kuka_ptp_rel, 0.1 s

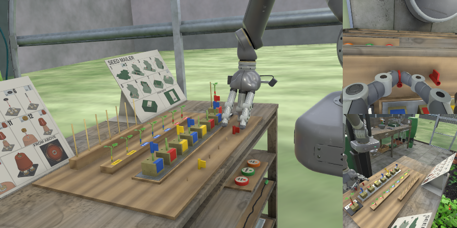R joints 41 40 2 101 -5 50 -159, 496 -324 39, 4 13 -99, -17 98 12, 0, tips 0 -13 175, 30 114 165, 0 9 177, -30 113 166. Torso joints 813. Camera -17 679 381, 62 -74 -26, -78 -62 -8

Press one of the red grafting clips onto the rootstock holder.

PTP_REL {A1 0.02, A2 -0.09, A3 0.00, A4 0.10, A5 0.00, A6 -0.01, A7 -0.02}
SET_index({index_x 0.0, index_y -2.5, index_z 1.3})
SET_ring({ring_x 0.0, ring_y -2.4, ring_z 1.2})
